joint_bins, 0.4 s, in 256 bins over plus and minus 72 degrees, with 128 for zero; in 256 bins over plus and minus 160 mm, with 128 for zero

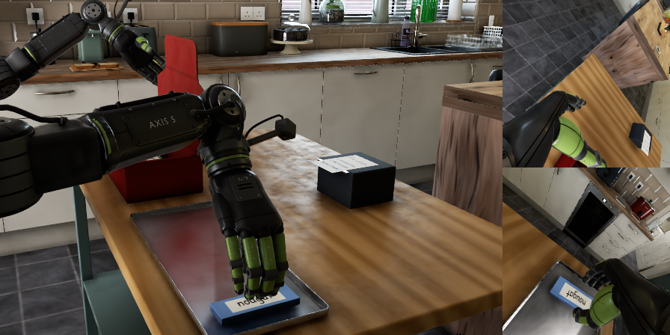R joints 94 55 -92 77 57 -105 106, 534 -479 51, -1 1 -100, 1 -100 -1, 48, tips 15 15 124, 21 78 125, 4 79 125, -12 79 122, -27 81 109. L joints 79 45 -38 60 82 -78 84, 666 322 226, 32 -89 -33, -63 -45 63, 96, tips 15 12 123, 21 -106 124, 4 -106 125, -13 -107 122, -28 -104 102. Torso joints 347. Base. Camera 247 -1030 403, 43 85 -31, 90 -45 1

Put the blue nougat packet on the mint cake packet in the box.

127 129 128 129 127 129 130 129 128 128 128 128 128 128 128 128 128 128 128 128 128 128 128 128 128 128 128 128 128 128 255 128 128 128 128 128 128 128 128 128 128 128 128 128 128 128 128 128 128 128
